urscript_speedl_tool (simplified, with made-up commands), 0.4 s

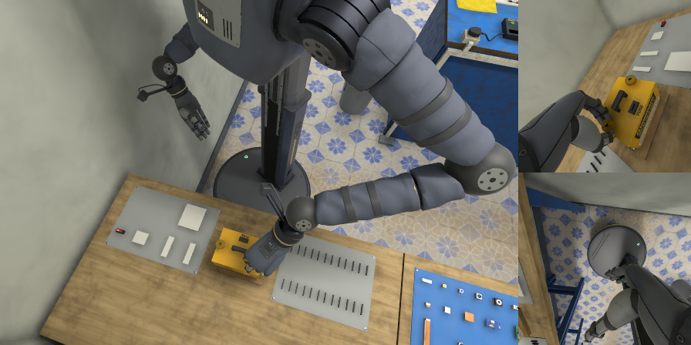R -200 776 526, 61 37 -70, -21 93 31, 96, tips 15 -12 123, 21 106 124, 4 106 125, -13 107 122, -28 104 102. L -4 746 117, 0 100 0, 77 0 63, 17, tips 16 -30 124, 23 -62 125, 6 -62 125, -9 -41 57, -21 -40 52. Base. Camera 847, -1 90 44, 100 1 0

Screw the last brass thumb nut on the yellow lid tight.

right: speedl(in_tool([0.000, 0.000, 0.000, 0.00, 0.00, 0.00]), a=5)
right: rq_move(0)
right: set_thumb([0.000, 0.000, 0.000])
right: set_index([0.000, 0.000, 0.000])
right: set_middle([0.000, 0.000, 0.000])
right: set_ring([0.000, 0.000, 0.000])
right: set_little([0.000, 0.000, 0.000])
left: speedl(in_tool([0.000, 0.000, -0.001, 0.00, 0.01, -1.05]), a=5)
left: rq_move(191)
left: set_thumb([0.002, 0.034, 0.006])
left: set_index([0.003, -0.025, 0.004])
left: set_middle([0.000, -0.017, 0.002])
left: set_ring([0.000, 0.000, 0.003])
left: set_little([0.000, 0.000, 0.000])
set_base([0.000, 0.000, 0.000])
